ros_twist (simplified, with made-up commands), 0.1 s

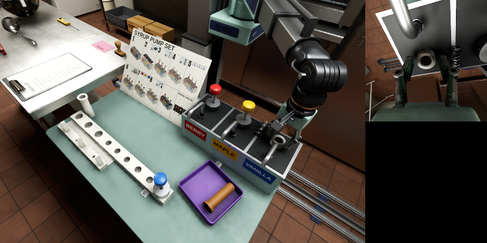R 500 -564 157, 0 0 -100, -98 18 0, 52. Base. Camera 497 -1040 634, -42 52 -75, 76 65 2

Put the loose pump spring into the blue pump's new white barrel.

twist: {linear: {x: 0.000, y: 0.000, z: 0.080}, angular: {x: 0.00, y: 0.00, z: 0.00}}
gripper: {position: 0.052}
cmd_vel: {linear: {x: 0.000, y: 0.000}, angular: {z: 0.00}}
